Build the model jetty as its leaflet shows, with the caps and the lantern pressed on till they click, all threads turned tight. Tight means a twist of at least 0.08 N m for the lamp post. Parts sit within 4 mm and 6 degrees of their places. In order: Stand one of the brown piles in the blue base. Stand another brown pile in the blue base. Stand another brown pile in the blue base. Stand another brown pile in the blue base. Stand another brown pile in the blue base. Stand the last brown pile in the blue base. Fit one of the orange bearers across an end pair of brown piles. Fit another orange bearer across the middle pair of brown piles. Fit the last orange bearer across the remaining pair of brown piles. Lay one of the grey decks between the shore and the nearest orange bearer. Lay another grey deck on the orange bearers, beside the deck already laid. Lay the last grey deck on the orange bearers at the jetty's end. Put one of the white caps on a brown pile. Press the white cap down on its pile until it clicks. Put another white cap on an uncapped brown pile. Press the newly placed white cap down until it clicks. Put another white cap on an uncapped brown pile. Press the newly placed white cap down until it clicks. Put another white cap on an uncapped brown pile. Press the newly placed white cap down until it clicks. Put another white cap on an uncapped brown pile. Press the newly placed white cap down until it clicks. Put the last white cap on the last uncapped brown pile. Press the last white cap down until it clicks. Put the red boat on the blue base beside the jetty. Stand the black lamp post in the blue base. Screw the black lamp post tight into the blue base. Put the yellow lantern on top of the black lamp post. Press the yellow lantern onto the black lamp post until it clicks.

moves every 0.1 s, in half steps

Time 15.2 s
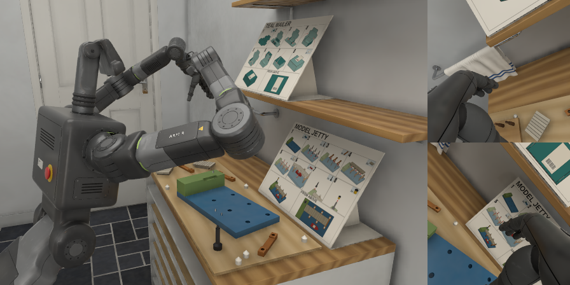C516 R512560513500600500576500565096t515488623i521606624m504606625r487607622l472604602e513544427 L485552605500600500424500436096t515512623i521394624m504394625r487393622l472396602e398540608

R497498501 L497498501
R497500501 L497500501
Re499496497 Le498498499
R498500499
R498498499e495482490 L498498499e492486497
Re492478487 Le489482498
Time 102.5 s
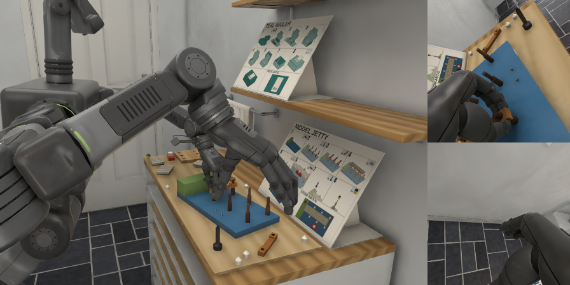C516 R517560378500600500597500477096t515488623i521606624m504606625r487607622l472604602e441539331 L500617517506600501441502581013t515469625i523442625m506441625r490457556l478458551e431552592

hold
hold
hold
hold
hold
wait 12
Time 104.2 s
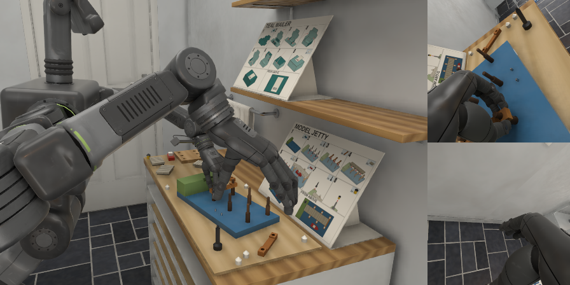C516 R517560378500600500597500477096t515488623i521606624m504606625r487607622l472604602e441539331 L500617517506600501441502581013t515470625i523442625m506441625r490457556l478458551e431552592

L499498502t500489497i499505498m500504498
L499496502t500498500i500501500m500501500
Lt500501500i500499500m500499500
Lt500501500i500499500m500499500
L499496502t500502500i500498500m500498500
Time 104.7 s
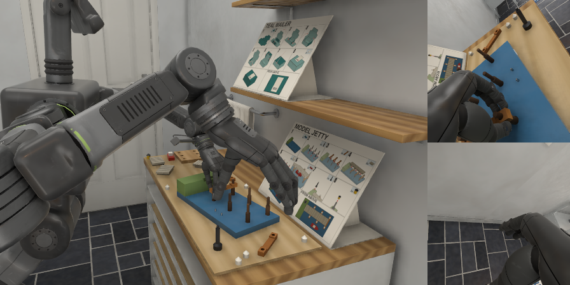C516 R517560378500600500597500477096t515488623i521606624m504606625r487607622l472604602e441539331 L500617517506600501441502581017t515472625i523440625m506440625r490457556l478458551e431552592

L499492502t500502500i500497500m500497500
L499478502t500506500i500492500m500492500r500501502l500501501
L499462507500496500500t500510499i500487500m500487500r500503503l501503503
L502450540499476502500t500509499i500487500m500487500r500501505l501502506e473472515
L504450576499452502500r500501503l500501504
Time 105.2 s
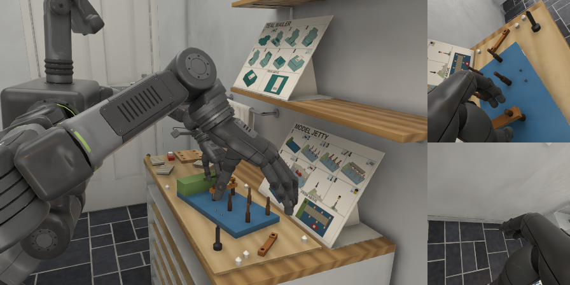C516 R517560378500600500597500477096t515488623i521606624m504606625r487607622l472604602e441539331 L500609522505600501433502574040t515481624i523426625m507426625r490459560l479460555e429549593

L505468608500434503500r500499505l500500503
L508488620499426502500r500501505l500500502
L508506623498426503500r500501505
L510512624498424503500l500500502
L509518621498424503500
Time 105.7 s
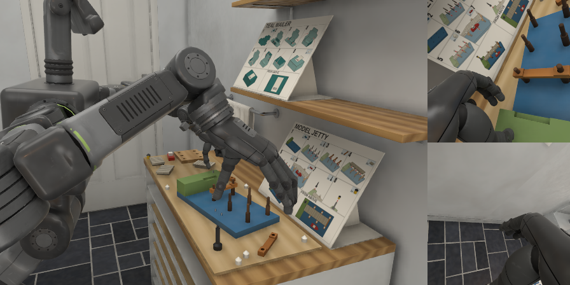C516 R517560378500600500597500477096t515488623i521606624m504606625r487607622l472604602e441539331 L502608551501600502402501522044t515483624i523424625m507424625r490460566l478460558e414547598

L510526624499422502500
L509536621499424502500l501500501e482504504
L510548624499422502500e497506500
L509554619497426500500e507510498
L508552610498432499500l500501501
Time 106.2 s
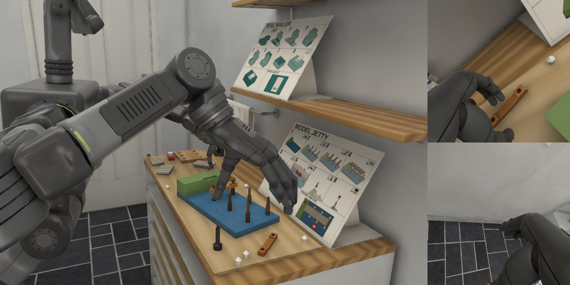C516 R517560378500600500597500477096t515488623i521606624m504606625r487607622l472604602e441539331 L504619580500600500409499459044t515483624i523424625m507424625r490460566l479460559e410549599

L506540586500446500500
L504526556500464500500
L503512525500482500500
hold
L500498500
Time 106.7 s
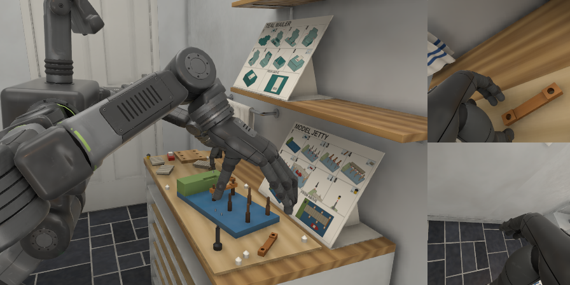C516 R517560378500600500597500477096t515488623i521606624m504606625r487607622l472604602e441539331 L505624591500600499421499439044t515483624i523424625m507424625r490460566l478461560e412551598

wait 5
L500498497
hold
hold
hold
L499514502t500498500i500502500m500503500
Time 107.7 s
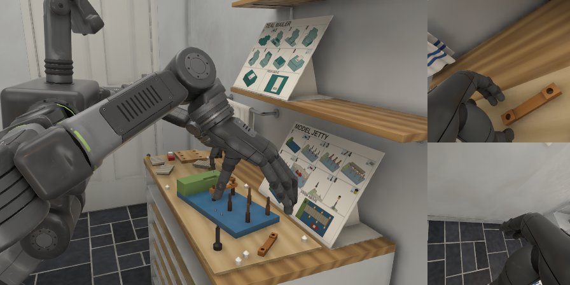C516 R517560378500600500597500477096t515488623i521606624m504606625r487607622l472604602e441539331 L505623590500600500420500439044t515483624i523424625m507424625r490460566l478461560e413551598

L499528502t500495500i500505500m500505500
L497532500
L500524500i500505500m500505500
L500514500t500497500i500505500m500505500
Li500505500m500505500
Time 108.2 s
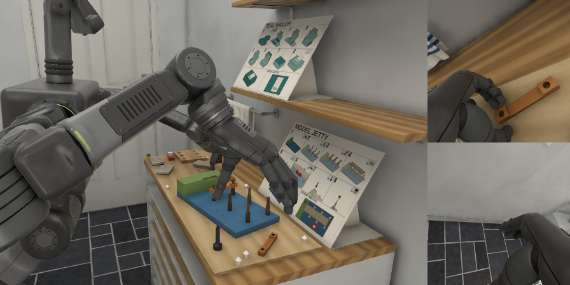C516 R517560378500600500597500477096t515488623i521606624m504606625r487607622l472604602e441539331 L505629591500600500420499439032t515478624i523431625m506430625r490460566l478461560e414554598

Lt500497500i500505500m500505500
Lt500497500i500505500m500505500
Lt500497500i500505500m500505500
Lt500497500i500505500m500505500
Lt500497501i500506500m500505500
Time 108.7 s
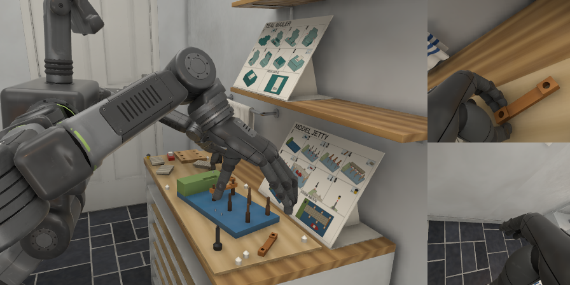C516 R517560378500600500597500477096t515488623i521606624m504606625r487607622l472604602e441539331 L505629591500600500420500439022t515474624i523436626m506438625r490460566l478461560e414554598

Lt500496501i500506500m500505500
Lt500496500i500507499m500505500
L498498499t500494500i500507499m500505500
L500484497t500496499i500503499m500501499
L502468491500504500500t501490498i499504499m499503498r500500499l500500499
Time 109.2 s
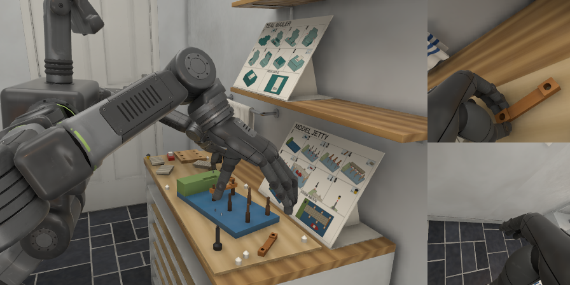C516 R517560378500600500597500477096t515488623i521606624m504606625r487607622l472604602e441539331 L505629590500600499420499440015t515472625i524442626m507443626r490460566l478461560e413553598

L513448464501522498500t501484496i499505498m499505497r500500497l501500497
L523438429501542498500t502482494i498507497m499507496
L531434402500556500500t502484495i498508497r500500497l501499497e520478498
L535432390500562500500t502483495i498509497m500509497r500500497l501499497
L536434386500566500500
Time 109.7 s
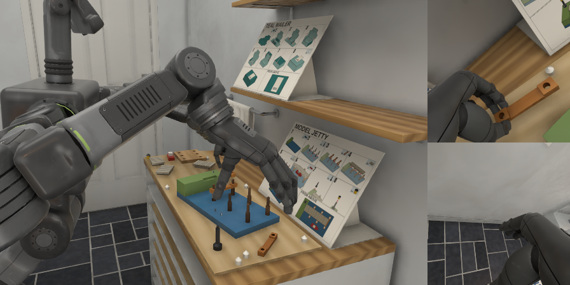C516 R517560378500600500597500477096t515488623i521606624m504606625r487607622l472604602e441539331 L510614573500600500405500470013t515470625i523441626m506442625r490460562l479460556e416549598

L535440387500566500500i499510497r500500497l500500498
L536450383499568502500r500500497l500500498
L537462382500568500500e563488478
L538478377500572500500m499508496r500499497l500499498e575492469
L539488378500572500500e582498460
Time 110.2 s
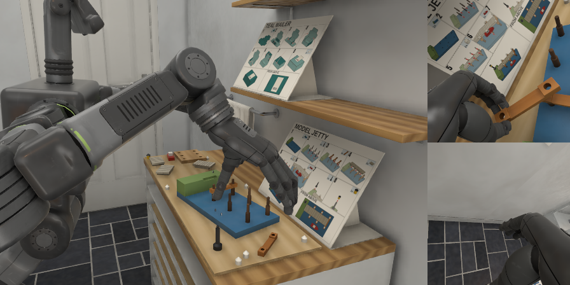C516 R517560378500600500597500477096t515488623i521606624m504606625r487607622l472604602e441539331 L519604544500600501404499527013t515470625i524442626m507443626r491460558l479460553e430546593

L539492376497572500500e587506451
L538494380498570499500e584514444
L534500385498568499500i498508497r499499499l500499499e585518437
L531506395498562499500e577520434
L519518431500542500500
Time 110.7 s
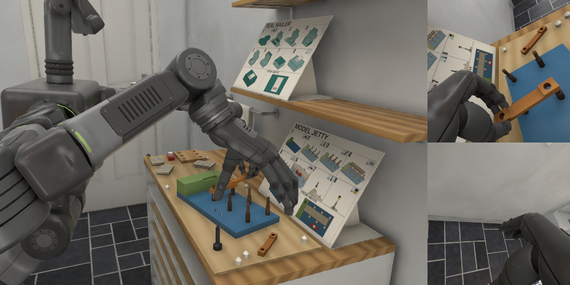C516 R517560378500600500597500476096t515488623i521606624m504606625r487607622l472604602e442539331 L529604515499600500435500576013t515470625i524442626m506443626r490459556l478459551e451549579

L509528469501520498500r500498499
L500524497
L498508503498500499500
hold
hold
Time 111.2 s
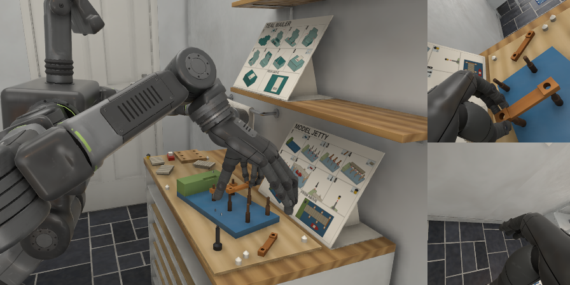C516 R517560378500600500597500477096t515488623i521606624m504606625r487607622l472604602e441539331 L530608511500600500442500582013t515470625i524442626m506443626r490457556l478458551e454552575

hold
L498500499497504500500
L498502499497508500500
L497504500
L498506503499504502500
